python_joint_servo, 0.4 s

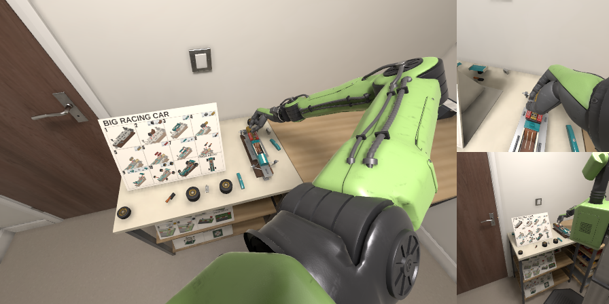R joints -43 100 91 6 139, 481 -473 123, 21 47 -86, 90 -43 -1, 5, tips 15 32 124, 16 61 126, 6 43 75, -10 40 66. Torso joints 711. Base. Head -38 52. Camera 109 -47 659, 49 -38 -79, -61 -79 0
arm.servo_j([-0.752, 1.739, 1.582, 0.109, 2.417])
arm.gripper.move(0.005)
arm.move_thumb(0.015, 0.032, 0.124)
arm.move_index(0.016, 0.061, 0.126)
arm.move_middle(0.006, 0.043, 0.075)
arm.move_ring(-0.010, 0.040, 0.066)
torso.move(0.711)
base.move(0.000, 0.000, 0.000)
head.move(-0.662, 0.909)

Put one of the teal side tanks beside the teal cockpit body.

arm.servo_j([-0.703, 1.707, 1.489, 0.174, 2.331])
arm.gripper.move(0.043)
arm.move_thumb(0.015, 0.003, 0.124)
arm.move_index(0.015, 0.090, 0.126)
arm.move_middle(0.006, 0.044, 0.074)
